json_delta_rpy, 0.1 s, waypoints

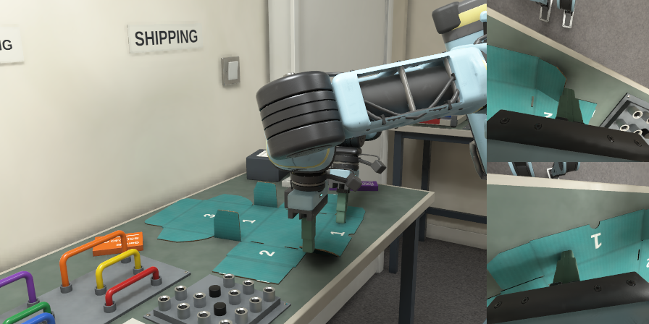R 374 -66 815, 1 26 -97, 0 97 26, 0. L 377 185 850, 0 1 -100, 0 100 1, 0. Base. Camera 104 1054 1265, 41 -87 -26, -91 -42 -4

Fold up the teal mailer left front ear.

{"right": {"position": {"x": 0.0, "y": 0.0, "z": -5.4}, "rotation": {"roll": 0.3, "pitch": 0.4, "yaw": 0.1}}, "left": {"position": {"x": -4.9, "y": -8.7, "z": 11.2}, "rotation": {"roll": -1.3, "pitch": -0.1, "yaw": -0.2}}, "base": {"forward": 0.1, "left": 0.2, "turn_left": 0.0}}
